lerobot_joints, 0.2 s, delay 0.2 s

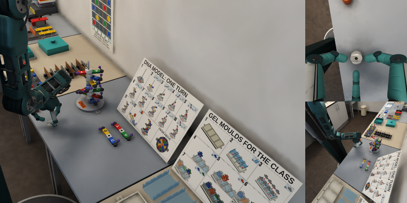R joints -38 -12 94 37 -99 67, 191 169 33, 0 0 -100, 88 -47 0, 46, tips 0 -31 136, 27 16 136, -27 16 137. Torso joints 839. Base. Camera -91 -939 1016, 49 63 -61, 83 -56 8
{"j1.pos": -38.0, "j2.pos": -11.6, "j3.pos": 94.1, "j4.pos": 36.5, "j5.pos": -99.2, "j6.pos": 66.9, "grip.pos": 31, "thumb_x.pos": 0.0, "thumb_y.pos": -31.5, "thumb_z.pos": 136.3, "index_x.pos": 27.2, "index_y.pos": 15.7, "index_z.pos": 136.4, "middle_x.pos": -27.4, "middle_y.pos": 15.8, "middle_z.pos": 136.6, "t1.pos": 839.2, "forward.pos": 0.0, "left.pos": 0.0, "turn_left.pos": 0.0}

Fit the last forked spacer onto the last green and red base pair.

{"j1.pos": -37.8, "j2.pos": -11.0, "j3.pos": 90.5, "j4.pos": 36.3, "j5.pos": -96.9, "j6.pos": 65.0, "grip.pos": 31, "thumb_x.pos": 0.0, "thumb_y.pos": -31.6, "thumb_z.pos": 136.4, "index_x.pos": 26.3, "index_y.pos": 15.3, "index_z.pos": 136.3, "middle_x.pos": -27.5, "middle_y.pos": 15.7, "middle_z.pos": 136.5, "t1.pos": 839.2, "forward.pos": 0.1, "left.pos": 0.0, "turn_left.pos": 0.0}
